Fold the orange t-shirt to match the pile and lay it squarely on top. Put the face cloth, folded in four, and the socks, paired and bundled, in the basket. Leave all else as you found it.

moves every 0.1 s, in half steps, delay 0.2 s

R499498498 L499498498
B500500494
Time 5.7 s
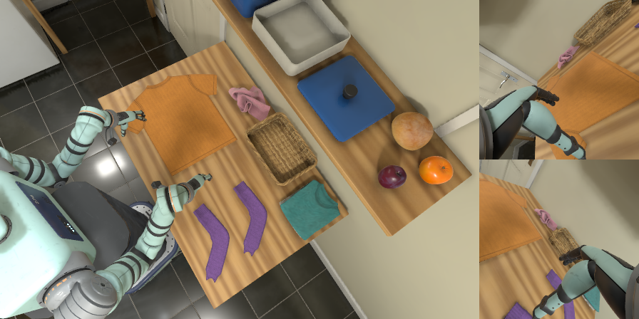C571 R480747305500600500571500571080t513490603i518589604m503590605e437756246 L417759366500600500429500429081t513510603i518411604m503410605e353759316

B500500479
L499496498 B500500462
B500500449
B500500444
B500500448
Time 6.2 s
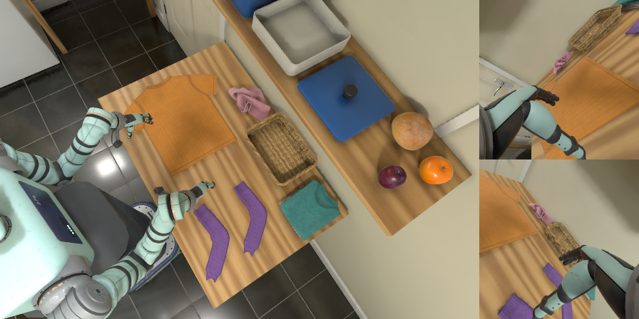C571 R484748297500600500576500565080t513490603i518589604m503590605e436756243 L426759362500600500424500435081t513510603i518411604m503410605e357759317

B500500460
B500500478
R497496500
hold
hold
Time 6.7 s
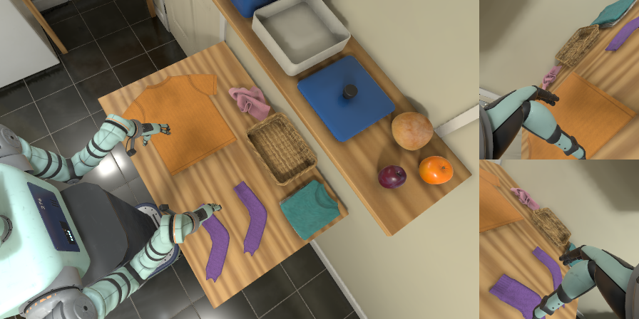C571 R488748281500600500585500553080t513490603i518589604m503590605e433756234 L440759354500600500415500447081t513510603i518411604m503410605e366759320

hold
hold
R531486493500504500500e536492494
R562476488500510500500e574484487
R574472487500512500500e585478481
R574472487502512499500e584472473
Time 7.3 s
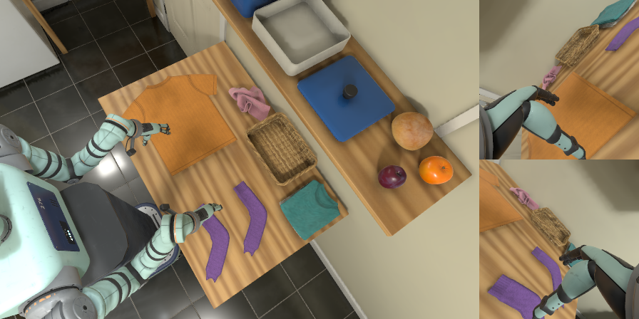C571 R492746281500600500586501551080t513490603i518589604m503590605e441754233 L439759355500600500415500447081t513510603i518411604m503410605e366759320

R573470485502510499500e583466466
R570470485502510499500e579462464
R570470485502512499500e566462477
R571472486502512499500
R570472488500512497500
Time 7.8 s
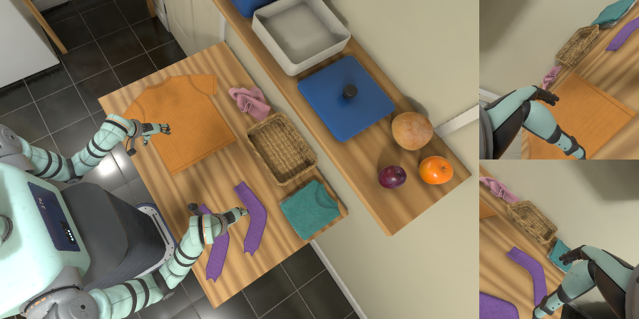C571 R513739278499600500591501542080t513490603i518589604m503590605e462745226 L440759355500600500415500447081t513510603i518411604m503410605e366759320

R571472489500512497500
R571472489499510498500
R567472487499510498500
R539482491
R510492497
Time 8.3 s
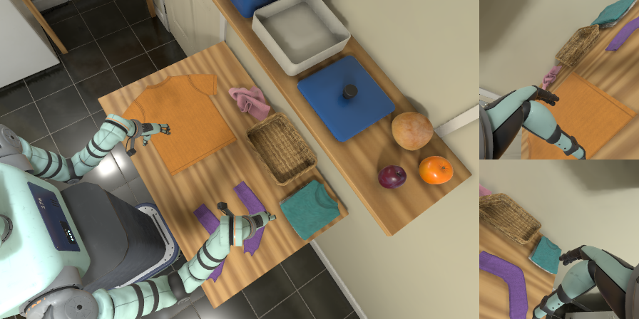C571 R534732275499600499595501531080t513490603i518589604m503590605e474734226 L440759355500600500415500447081t513510603i518411604m503410605e366759320

hold
R494496499502500499500
hold
B500501500
B500507500
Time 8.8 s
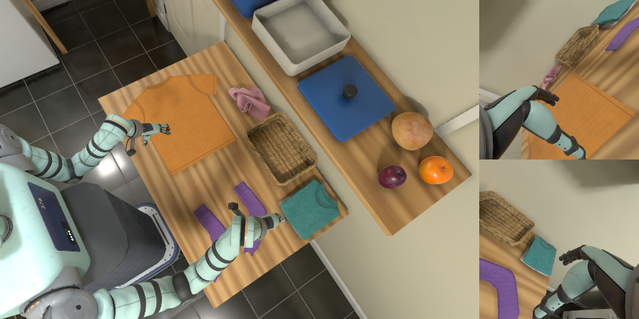C571 R537731274500600500595500530080t513490603i518589604m503590605e475733226 L440759355500600500415500447081t513510603i518411604m503410605e366759320

B500518500
B500530500
B500541500
B500551500
B500558500
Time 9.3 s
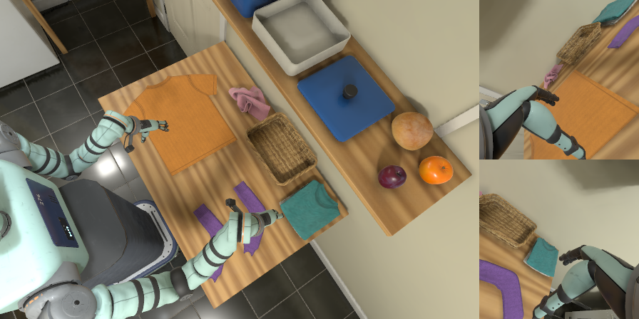C571 R534731279499600501595500530080t513490603i518589604m503590605e471733233 L437759359499600500415500447081t513510603i518411604m503410605e362759327

B500561501
B500562501
B500560500
B500555500
B500547501
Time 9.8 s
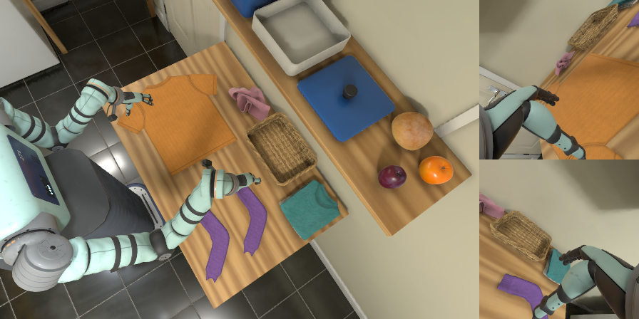C571 R516731307500600500595500530080t513490603i518589604m503590605e454733259 L419759388500600500415500447081t513510603i518411604m503410605e346759353

B500538501
B500527500
B500513500
hold
hold
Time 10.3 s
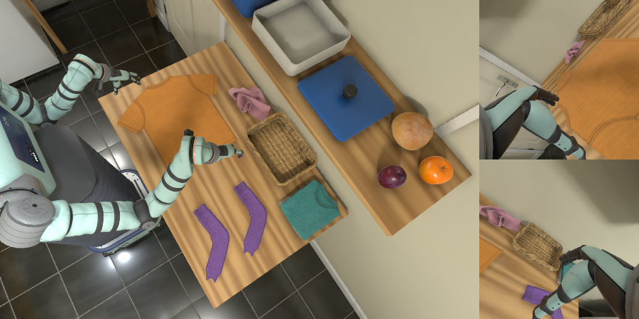C571 R503730328500600500595500530080t513490603i518589604m503590605e442733279 L405759409500600499415500447081t513510603i518411604m503410605e333759373

hold
R495496504
hold
hold
hold
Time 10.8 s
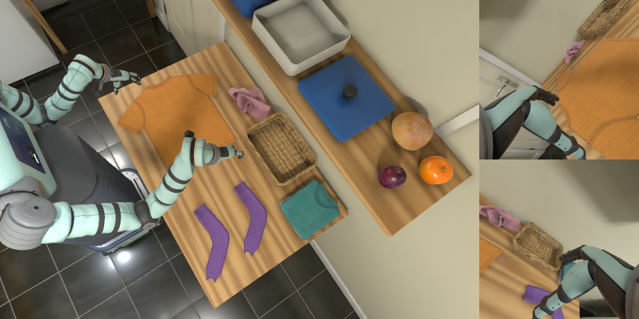C571 R504731327500600500595500530080t513490603i518589604m503590605e441733280 L406759408500600500415500447081t513510603i518411604m503410605e332759373

hold
hold
R499502498e498506507 L499502498e494504515
R497516500e494524518 L497516500e483516542
R497532503e492544525 L497532503e479530560
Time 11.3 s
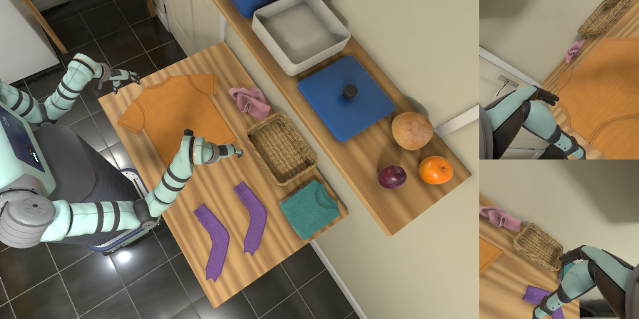C571 R504731328500600500595500530080t513490603i518589604m503590605e441733280 L406759408500600500415500447081t513510603i518411604m503410605e332759374

R498544504e490556529 L497544503e476538566
R498550501e488560530 L498552501e475536561
R499548498e490556529 L500548500e486538537
R499538498e494550528 L499538498e502542512
R497536497500500500500e494548531 L497536497e504544502
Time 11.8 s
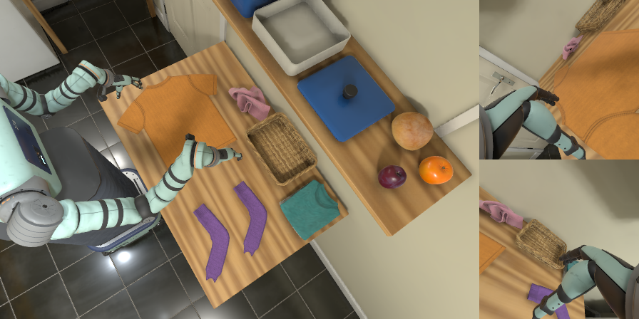C571 R504742328500600500595500530080t513490603i518589604m503590605e438745286 L406770408499600500415500447081t513510603i518411604m503410605e326767388

R497536497e494548533 L497536497e506544501
R497534500e493546539 L497536500e508544501
R497530500e489544547 L498532501e511544501
R497518500e491534556 L500520500e514540512
Re489512547 Le508520514
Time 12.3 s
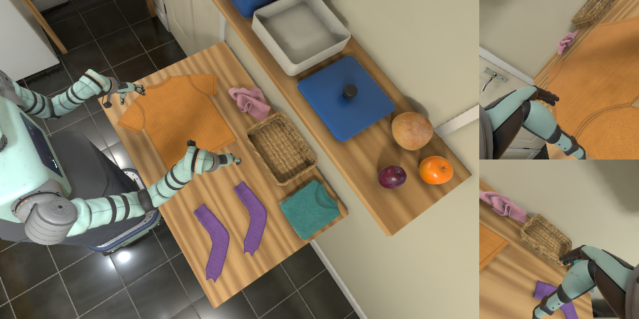C571 R504753328499600500595501530080t513490603i518589604m503590605e436760295 L406781408500600500415500447081t513510603i518411604m503410605e326779389

R497494500 L497496500
hold
hold
hold
R467516506500496500500t500502501i500498501m500497500e482524481 L496502488t500498501i500502501m500503500
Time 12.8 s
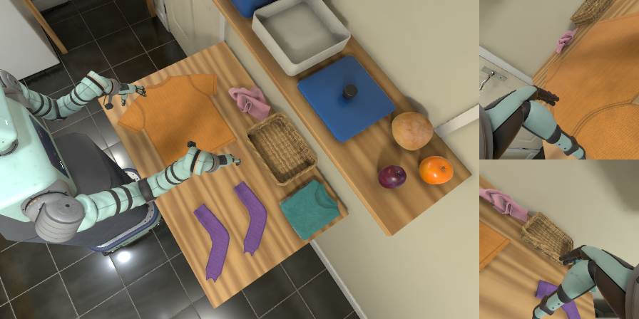C571 R503755328499600500595500530080t513490603i518589604m503590605e434763304 L406784409500600500415500447081t513510603i518411604m503410605e327784391

R433534513500492500500t500506501i500496501m500498500e464546462 L490504478t500494501i500504501m500502500
R420538513500490500500t500502501i500498501m500498500e461550449 L484502474t500498501i500502501m500502500
R419538514500490500500t500505500i500495500m500495500e468544441 L484502474t500495500i500505500m500505500
R419540514500490500500t500504500i500495500e473538434 L487504474t500496500i500505500
R422542514501488502500t500506500i500495500m500495500e479532429 L487506474t500494500i500505500m500505500
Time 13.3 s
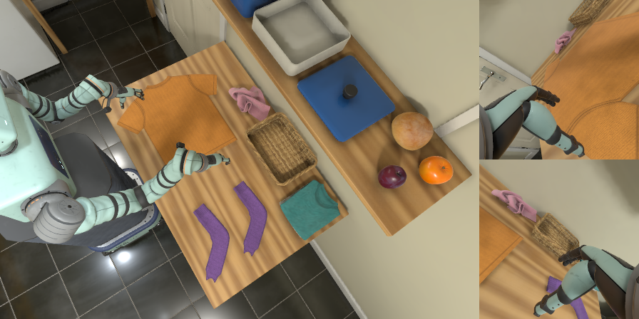C571 R490762331501600500593499536080t513493604i518586605m503587605e426773293 L403785404500600500415500447081t513507604i518414605m503413605e324785388

R423542516500488503500t500505500i500495500m500495500e487522423 L488506476t500495500i500505500m500505500
R422544514500486503500t500506500i500495500m500493500e491514422 L488508476t500494500i500505500m500507500
R425546512503484503500t500506500i500495500m500495500e483514434 L486508473t500494500i500505500m500505500
R431548510503484503500t500506500i500495500m500493500e471516449 L484510474t500494500i500505500m500507500
R439554508500488503500t500506500i500495500e468512454 L486514476t500494500i500505500
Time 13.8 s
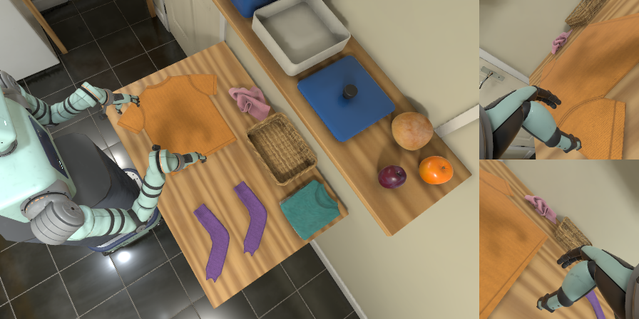C571 R469774335501600499589499546063t513502604i518577605m503578605e421780274 L400787397500600500415500447063t513498604i518423605m504422605e320786384

R447560504500492503500t500505500i500493500m500493500e470510450 L487518474t500495500i500507500m500507500
R456568502501496502500t500505500i500495500 L487528474t500495500i500505500
R464568500t500505500i500495500m500495500 L487532477t500495500i500505500m500505500
R479542499t500505500i500495500m500495500 L490520485t500496500i500505500m500505500
R492512499500498500500t500501500i500499500m500498500 Lt500499500i500501500m500502500
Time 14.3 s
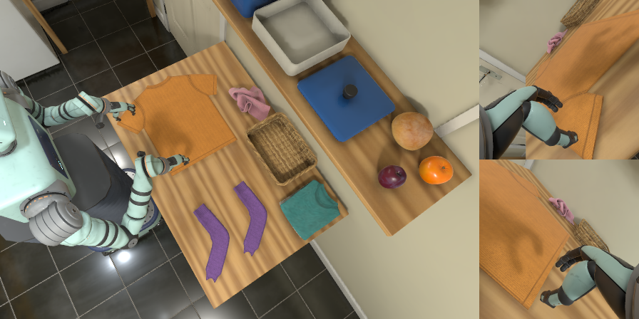C571 R455790336500600500585500553047t513509604i518569605m504570605e414782263 L397792391500600500415500447048t513491604i518431605m504430605e313785383

Rt500508499i500494499m500497499 Lt500492499i500506499m500503499
Rt500501500i500499500m500498500 Lt500499500i500501500m500502500
Rt500506500i500495500m500497500 Lt500494500i500504500m500503500
Rt500498500i500501500m500499500 Lt500501500i500499500m500501500
R496496498i500501500 Li500499500
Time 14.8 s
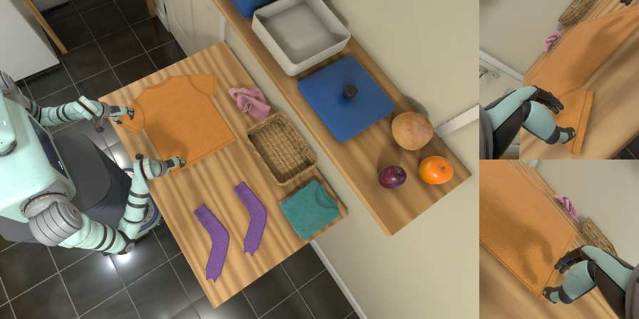C571 R453795336500600500585500553035t513516604i518563605m504565605e412782260 L396795389500600500415500447036t513484604i518437605m504435605e311785383

R496494498 L497496500
hold
L499496498
hold
hold
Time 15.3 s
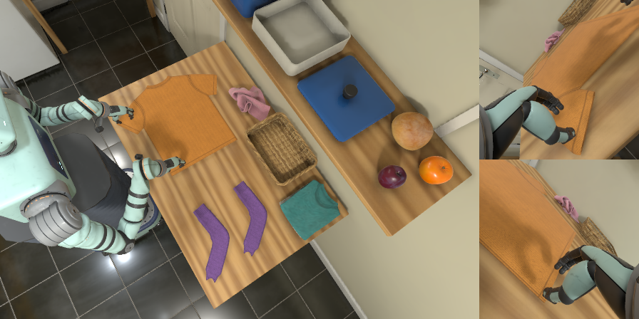C571 R452795336500600500585500553037t513514604i518564605m504564605e412782260 L396795389500600500415500447036t513485604i518436605m504436605e311785383

R502502499 L498504501
R503510497 L498512507
R503508497 L498514507
R502502499 L497508503
R499500498 L497504500
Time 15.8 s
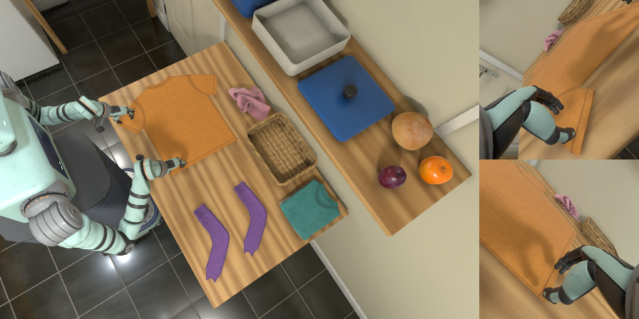C571 R453796336500600500585500553037t513514604i518564605m504564605e412782259 L396796390500600500415500447036t513485604i518436605m504436605e310784384

R499502498 L499502498
L499502498
L499502498
R497498500 L500502500
R497500500 L498502501
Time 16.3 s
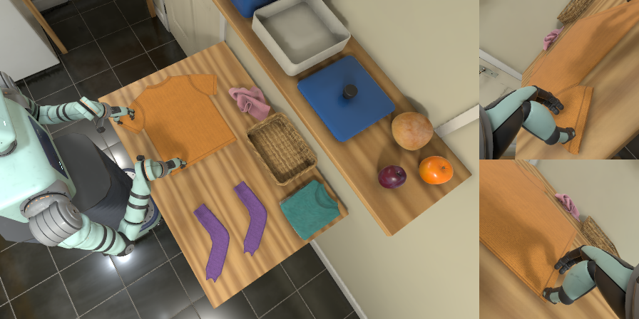C571 R453797336500600500585500553037t513514604i518564605m504564605e412782258 L396798390500600500415500447036t513485604i518436605m504436605e308784385

R499500498 L497502500
R499502498 L499502498
R499502498 L499502498
R499502498 L499502498
hold
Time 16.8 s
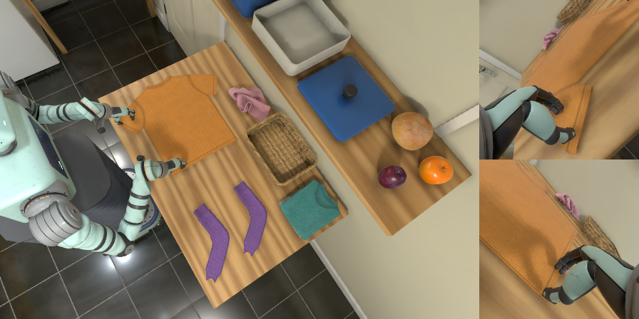C571 R453798336500600500585500553037t513514604i518564605m504564605e412782258 L396800390500600500415500447036t513485604i518436605m504436605e308784386

hold
hold
R497502500 L497500500
R497508500 L497504500
R500506500
L500500500
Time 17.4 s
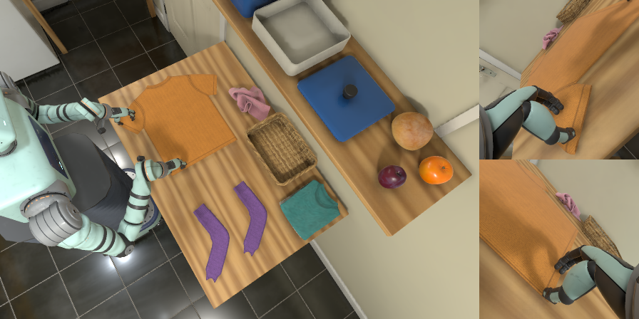C571 R453800336500600500585500553037t513514604i518564605m504564605e412782257 L396801390500600500415500447036t513485604i518436605m504436605e307783386

hold
R499498498 Lt500501501m500500501
R499500498 L497502500
Lm499499501
R497500500 Lt499501500
hold
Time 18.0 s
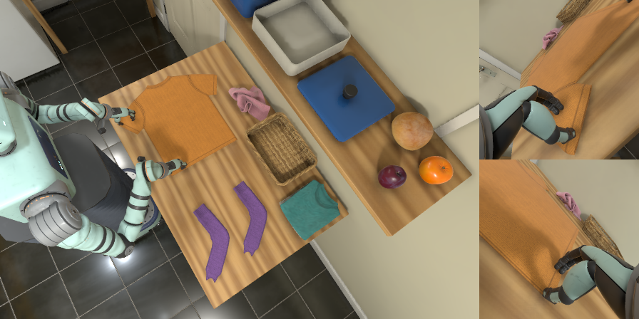C571 R453800336500600500585500553037t513514604i518564605m504564605e412782257 L396801390500600500415500447036t513485605i518436605m504437605e307783386

L499500498
R500500500
L498502501m500499500
R497500500m500500501
Rm500501501 Li501499501m501498501
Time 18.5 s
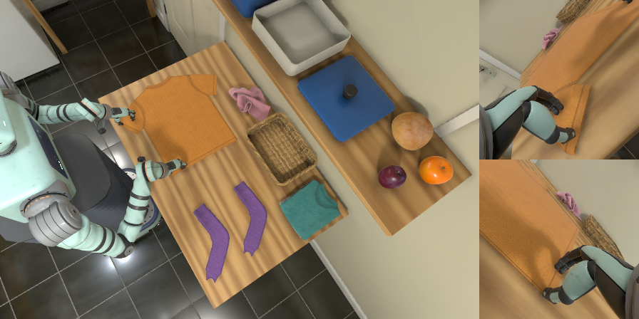C571 R453801336501600500585500553037t513514604i518564605m504564605e412782257 L396801390500600500415500447037t512485605i517436605m503436605e307784386

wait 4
R500502500 Lt500502500i500499500
Lm499498500
Rt500501501i500499501m500499501 Lt500499500i500501499m499501500
R500504500t500506500i500496500m500498500 L500502500t500496499i500504499
R501504502t501517497i500490498m500495499 L501502502t501489498i500509498m500504499
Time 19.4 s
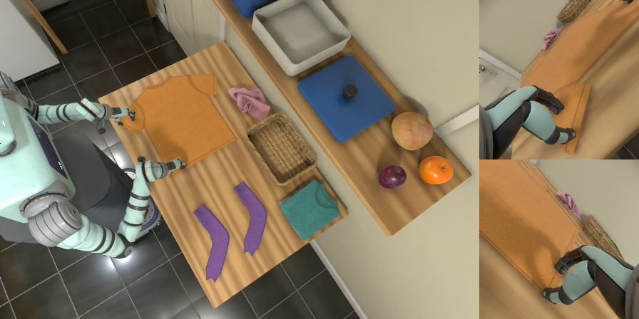C571 R453801336501600500585499553037t513514604i518564605m504564605e412782257 L396801390500600500415500447037t512486604i518436606m504436605e307783386

R501502502t502527492i500483495m500491497 L503502503t502480495i499514497m500507498
R501502502t502526491i500482495m500490498 Lt503473491i499518495m500510497
R503500500t502516494m500492499 L503500500t502478492i499515495m500509498
R501500502t501506498i499493499m500495500 L503500500t501486495i500511497m500507499
R501500502t500505499m500496500 L501498502t501491497
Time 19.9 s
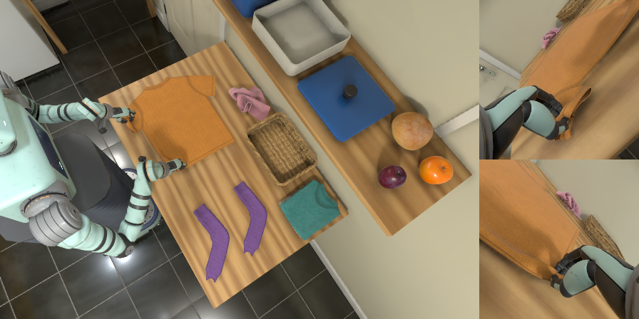C571 R454801336501600500585500553002t514537599i518550602m504554603e412782257 L397801391500600500415500447004t514464599i517451602m503445603e308784386

R503500500t500504499i499494499 L501500502t501491497m500503500
R503500500t500503500i500495499m500497500 L504502502m500503500
R504502502 L504502502t500491497i499509497
R504502502t501507498i500493498m500496500 L504502502t500490497i499510497m500503500
R504502502t501509497i500493498 L503504503t500488496i499512497m500503500
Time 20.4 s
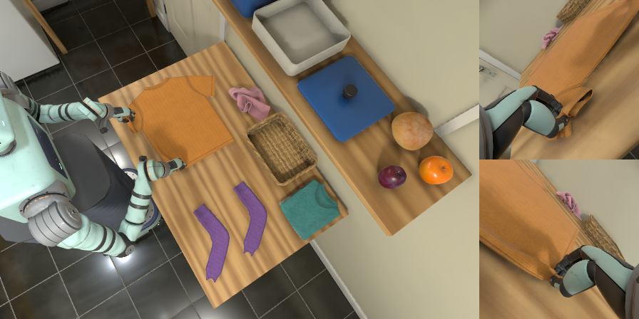C571 R455801337501600500585500553002t514535601i517548604m503551603e413782258 L397801391500600500415500447000t515464600i518452603m503451603e309784387

R504502502t502517492i500487495m500494498 L503504503t501484493i500515495m501505499
R505502503t502519491i499486494m500493497 L503504503t502482491i500516493m501505498
R505502503t502520490i499485493 L505504503t502481491i499516493m500506498
R505504503 Lt501480490m500505498
Rt502521490i499484493m501493497 L503502500
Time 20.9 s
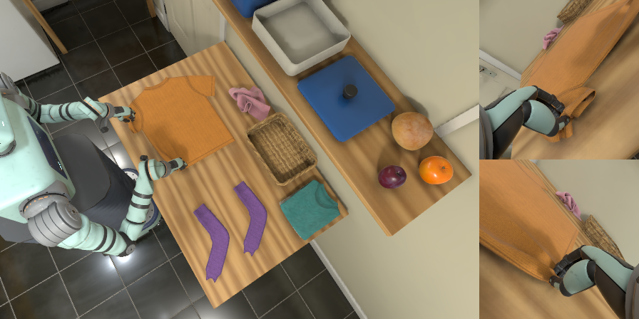C571 R456801338501600500585500553000t514535602i517548604m503548603e414781259 L398801392500600500415500447000t516465602i523454604m504454603e310784387

R503502500 L504502502t501479490i494514494m500505498
hold
R501502502 Lt502478489
Rt503521489 Li495515493m501506498
Rm500493497
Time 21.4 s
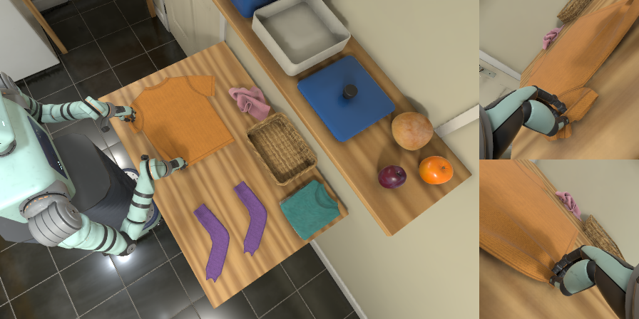C571 R456801338501600500585500553000t514535602i519547604m503547603e414781259 L399801392500600500415500447000t514465602i522455604m503455603e310784387

Lt503477489i496517492
hold
Rt503522489i498484493 Lm501507497
Li497518491
Lt504476488m500508496
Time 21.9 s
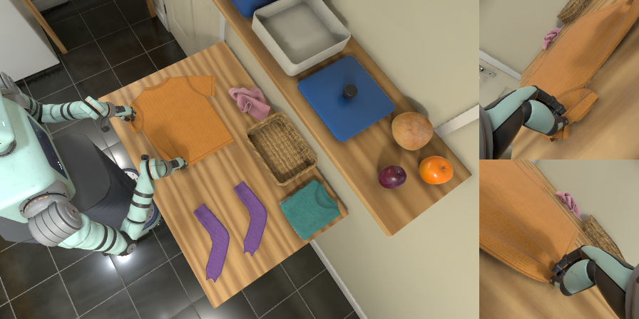C571 R456801338500600500585500553000t513535602i517547604m503546603e414781259 L399801393500600500415500447000t512465603i520455605m504454604e310784387

Rm501494498
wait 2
Ri503483492m501494497
R502498499 L502496499
R504488499 L506478501
R506476501t504523488 L509460505
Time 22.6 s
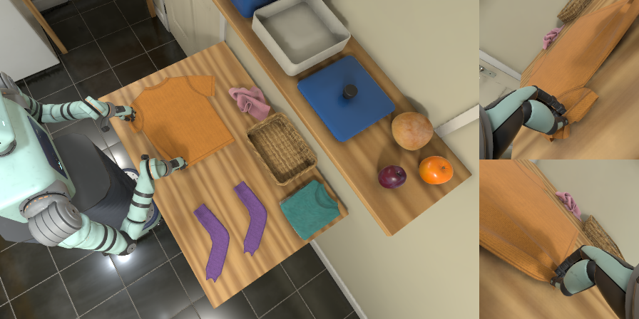C571 R457801338501600500585500553000t512535602i514547604m503545603e414781259 L399801393500600500415500447000t512464603i519455605m503454604e311784387

R505470503 L512454508m501509496
R508470504500502503500m501493497 L516456510e547504498
R509472505498502504500 L522458511500502503500e556500512
R511474507497500505500 L525460516498500507500i497519491e562496519
R513476507495500507500 L529466517495500509500e566492521
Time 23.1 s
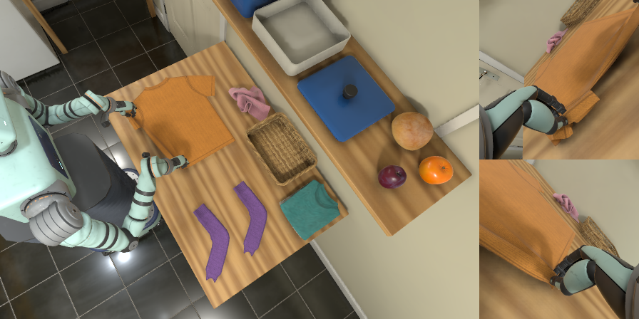C571 R459795339499600500585501553000t513535602i516547604m503545604e416781264 L403791395500600500415499447000t512464603i519455605m503455604e322785386

R513478507493500508500 L531470519495500509500e566490521
R513478507493500508500i500482492 L532470521496500508500t505475487e564488523
R515480509496500508500 L535472521495500507500i499519490e561484528
R513482507496500508500 L536476522495500507500e558480533
R512486508493500508500t503524488 L536482522495500509500e551476538
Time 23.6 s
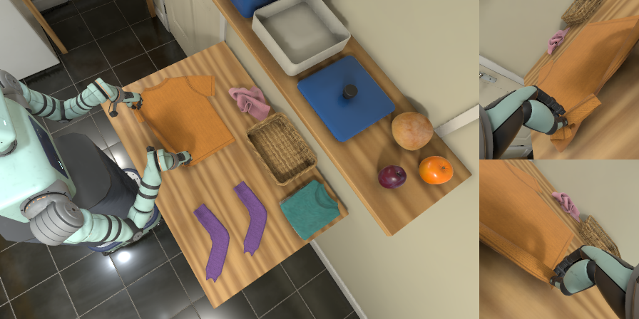C571 R462790341493600495585509553000t513535602i517547604m504545604e419780272 L410783400492600496415491447000t510465603i517455605m503455604e336783391

R512490508493500508500e523486525 L537488524495500509500e545470543
R512494508495500509500m500493497e528482516 L539492525495500509500e538470541
R513498507495500509500e528482513 L539498525493498508500e536472532
R513500507495500509500e526484513 L539504523495498507500
R512500506495500509500m501492496e520488515 L537508524496500508500
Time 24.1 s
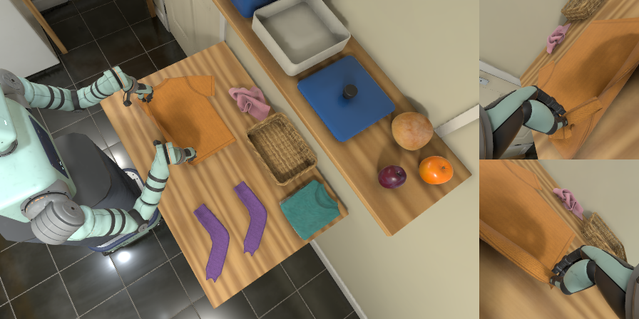C571 R466787343484598490583519552000t513536603i519546605m503545604e424777279 L421780406483598490417480448000t511465603i517455605m503455604e350776401

R509500505495500509500 L536512522495500509500
R508504507493500508500 L536516522493500508500
R507506505495500509500 L534518524495500507500
R504508502495500509500 L532522521496500508500
R501510502495500509500 L529526517495500509500
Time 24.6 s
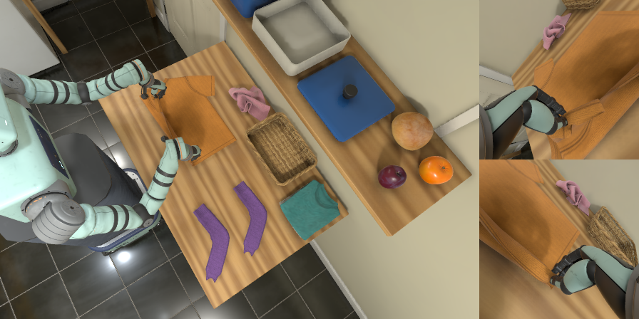C571 R469789345475596484581530550000t513536603i519546605m503545604e429774284 L432783413474595484419470449000t511465603i517455605m503455604e360770406

R500516500493500508500e513492503 L527530517495500507500
R500520500495500507500e518490491 L523534515497500505500
R499522498496500508500e518488491 L516540510497500505500
R499520498498500507500e512492496 L509536505497500505500
R499510498 L501518502
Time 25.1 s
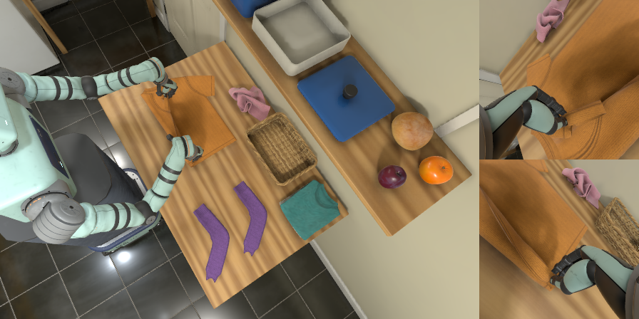C571 R470794346466592479578540548000t513536603i519546605m504545604e432772284 L441793418465591479423459451000t511465603i517455605m503455604e367763409

R499500498500500500500
hold
hold
hold
R500496500 L503496500
